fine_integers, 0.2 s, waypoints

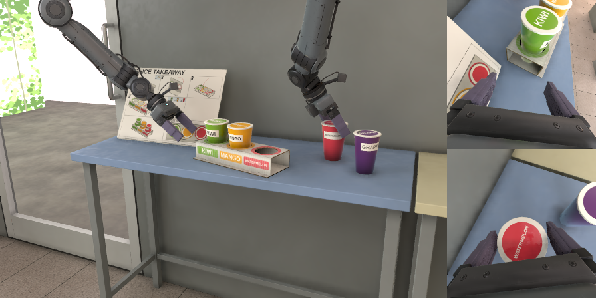R 392 -388 98, 45 -32 -83, -58 -81 0, 94. L 127 24 69, 31 -68 -67, -91 -41 0, 94. Base. Camera -711 -1023 411, 67 69 -29, 71 -70 -3
39172,-38802,9787,27134,-8758,8162,9368,12742,2376,6877,21203,-13744,9450,9400,0,0,0

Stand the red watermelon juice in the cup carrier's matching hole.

39126,-38858,9808,27050,-8786,8207,9368,12734,2391,6863,21198,-13744,9447,9400,-12,-6,-1
